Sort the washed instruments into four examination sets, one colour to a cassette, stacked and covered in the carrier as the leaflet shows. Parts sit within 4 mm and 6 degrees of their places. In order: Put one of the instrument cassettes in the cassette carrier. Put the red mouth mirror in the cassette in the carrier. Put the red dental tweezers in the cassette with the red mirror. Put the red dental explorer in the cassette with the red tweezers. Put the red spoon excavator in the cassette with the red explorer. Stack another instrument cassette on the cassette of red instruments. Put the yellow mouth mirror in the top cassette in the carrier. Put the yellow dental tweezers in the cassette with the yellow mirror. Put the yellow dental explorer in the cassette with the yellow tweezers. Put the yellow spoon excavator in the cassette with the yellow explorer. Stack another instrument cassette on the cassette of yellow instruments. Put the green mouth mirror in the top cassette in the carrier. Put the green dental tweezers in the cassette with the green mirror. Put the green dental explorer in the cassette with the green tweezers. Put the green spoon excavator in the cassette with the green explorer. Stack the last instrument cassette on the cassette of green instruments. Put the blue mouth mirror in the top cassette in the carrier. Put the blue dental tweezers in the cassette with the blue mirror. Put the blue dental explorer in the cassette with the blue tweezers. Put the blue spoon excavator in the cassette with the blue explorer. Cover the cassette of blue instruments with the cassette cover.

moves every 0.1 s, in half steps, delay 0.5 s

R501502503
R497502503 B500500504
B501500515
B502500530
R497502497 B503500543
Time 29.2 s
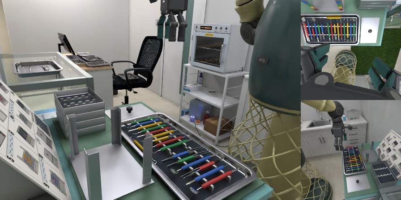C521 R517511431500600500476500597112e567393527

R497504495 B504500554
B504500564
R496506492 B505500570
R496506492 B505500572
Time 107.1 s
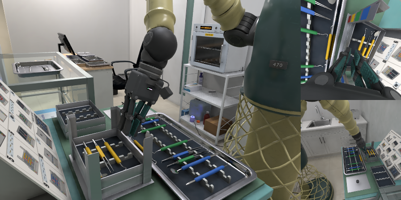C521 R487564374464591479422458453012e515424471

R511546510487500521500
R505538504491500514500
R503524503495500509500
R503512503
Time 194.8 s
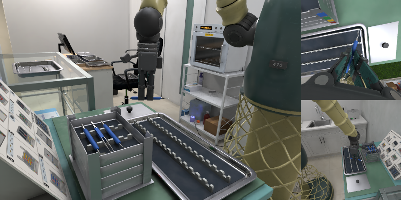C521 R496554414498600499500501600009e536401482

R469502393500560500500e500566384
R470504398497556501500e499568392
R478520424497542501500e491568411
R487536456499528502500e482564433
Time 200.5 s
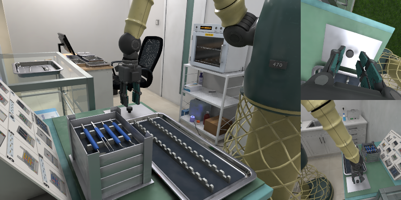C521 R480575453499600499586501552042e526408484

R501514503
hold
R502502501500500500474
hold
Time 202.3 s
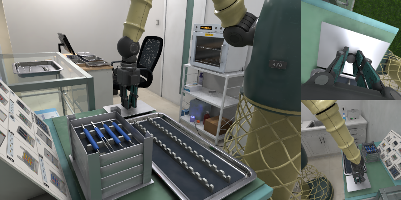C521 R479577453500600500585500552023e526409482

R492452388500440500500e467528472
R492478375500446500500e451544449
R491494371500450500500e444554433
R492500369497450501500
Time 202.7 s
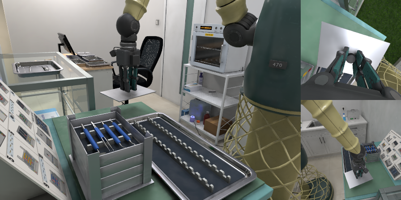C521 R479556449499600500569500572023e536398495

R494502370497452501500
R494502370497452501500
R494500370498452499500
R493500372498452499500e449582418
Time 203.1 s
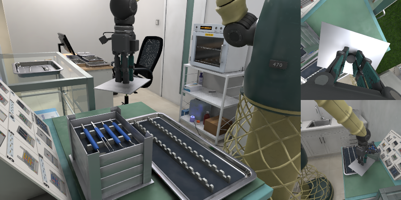C521 R477544426500600501531499595023e535399493

R493502374497452501500
R493502384497456501500
R496504402497464501500
R498510436497476501500
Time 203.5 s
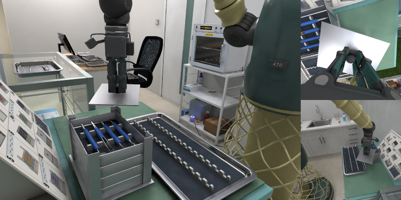C521 R475544398499600501494499600023e527408479

R500516468498488499500
R501514492
R502510501
hold
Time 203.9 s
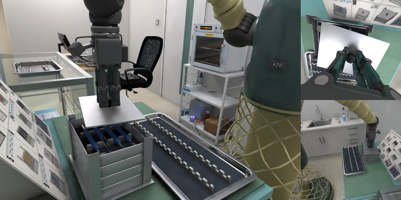C521 R473544370499600501459499591023e521421465

hold
hold
hold
hold
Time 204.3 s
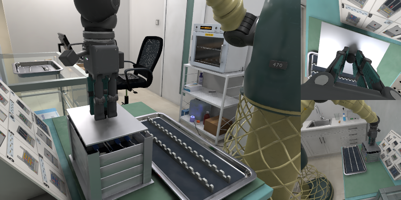C521 R473546361500600500449499586023e519427458

hold
hold
R505508504499498502500
R509518505
R509524505
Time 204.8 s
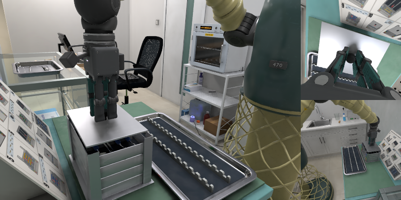C521 R473547361499600500449500586023e519427458

R506522502
R504520501e477542480
R502516501e478540482
Re485534481
R501502503500500500515
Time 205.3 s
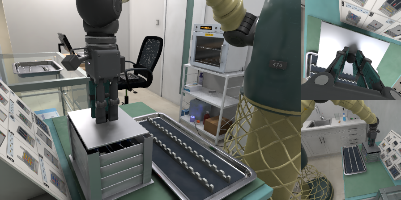C521 R473549361499600500448499586023e519427458

hold
R501502503
hold
R503498503
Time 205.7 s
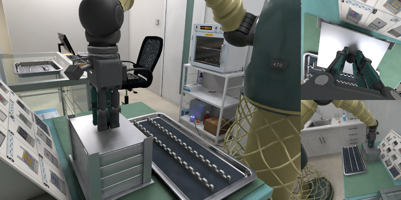C521 R474553361499600500448499586023e518429457

R504484501
R504468501
R509442505
R517424512
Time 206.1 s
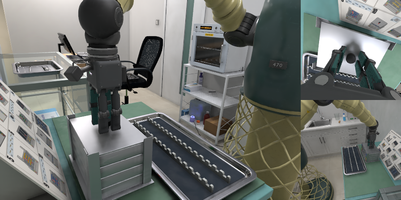C521 R474554361499600500448499586038e518429457

R535428522
R549448531
R543470524
R529484516
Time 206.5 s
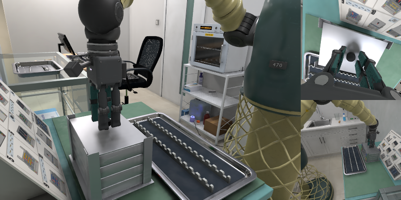C521 R474550361499600500448499586038e519428458

R516494509e486518491
R507496504e481524488
Re485524482
R504500501
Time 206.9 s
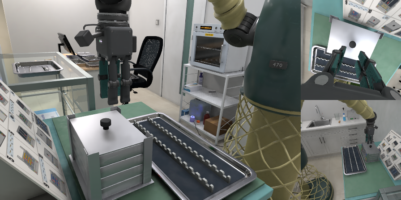C521 R480536365498600500448500586038e524417465

R504500501
hold
hold
hold
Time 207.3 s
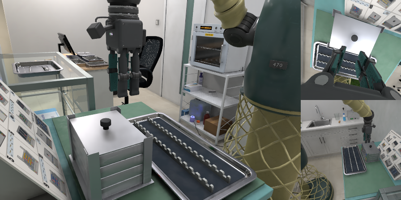C521 R484534368499600500448499586038e526414468

hold
hold
hold
hold
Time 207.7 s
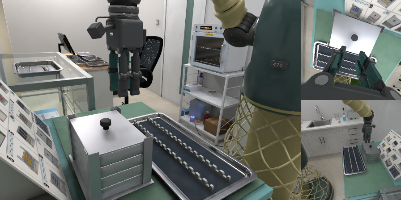C521 R484534368499600500448499586038e526414468

hold
hold
hold
hold
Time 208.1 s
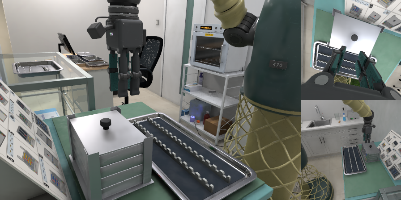C521 R484534368499600500448499586038e526414468

hold
hold
hold
hold
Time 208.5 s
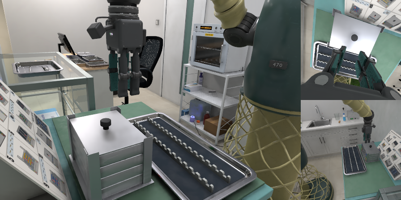C521 R484534368499600500448499586038e526414468

done
